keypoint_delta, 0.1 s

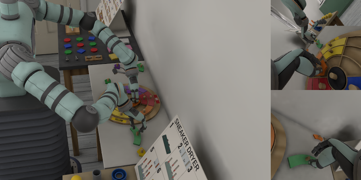R 35 1003 1040, 0 100 -1, 92 0 -40, 18, tips 12 24 105, 20 55 106, 5 55 105. L 24 1002 1234, 12 98 -13, -24 16 96, 5, tips 13 -29 104, 20 -47 106, 5 -46 105. Base. Camera 1051, 2 61 79, 100 -3 0

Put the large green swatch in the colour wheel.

R500500502504499497495499501t500500500i500501500 L499500501502499495499501504t501495498i499504499m500502499 B500500500
